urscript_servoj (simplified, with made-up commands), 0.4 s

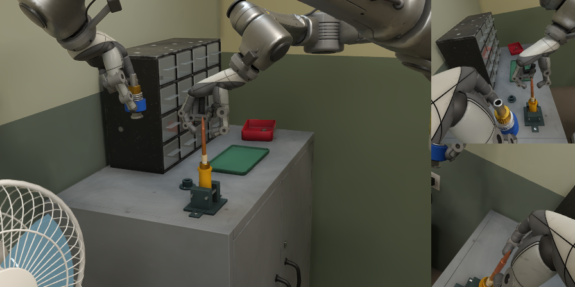R joints 80 22 -63 100 -134 80 -97, 553 170 1063, 1 24 -97, 98 21 6, 16, tips 16 28 122, 18 74 124, 7 47 78, -11 44 69. L joints 103 84 -102 94 151 -64 -37, 575 343 1164, -33 -22 -92, -54 84 0, 19, tips 15 -26 134, 16 -74 135, 7 -49 68, -11 -47 60. Torso joints 779. Base. Camera -66 1000 1364, 55 -78 -30, -82 -57 -2
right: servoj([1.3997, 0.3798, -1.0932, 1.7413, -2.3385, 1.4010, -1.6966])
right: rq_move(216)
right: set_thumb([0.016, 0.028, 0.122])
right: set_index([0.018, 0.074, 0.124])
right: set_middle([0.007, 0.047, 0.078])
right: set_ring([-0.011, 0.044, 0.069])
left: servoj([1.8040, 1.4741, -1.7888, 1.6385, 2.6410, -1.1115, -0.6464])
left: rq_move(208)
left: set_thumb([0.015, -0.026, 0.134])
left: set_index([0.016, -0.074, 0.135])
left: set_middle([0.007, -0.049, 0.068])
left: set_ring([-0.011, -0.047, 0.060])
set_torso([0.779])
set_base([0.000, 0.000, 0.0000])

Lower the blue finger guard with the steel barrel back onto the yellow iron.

right: servoj([1.3981, 0.3991, -1.0893, 1.7549, -2.3298, 1.3994, -1.7012])
right: rq_move(215)
right: set_index([0.017, 0.073, 0.124])
right: set_middle([0.007, 0.047, 0.080])
right: set_ring([-0.011, 0.043, 0.071])
left: servoj([1.8048, 1.4739, -1.7888, 1.6390, 2.6407, -1.1114, -0.6453])
left: rq_move(245)
left: set_thumb([0.011, -0.049, 0.127])
left: set_index([0.020, -0.051, 0.128])
left: set_ring([-0.011, -0.046, 0.061])
set_base([0.000, 0.000, 0.0001])
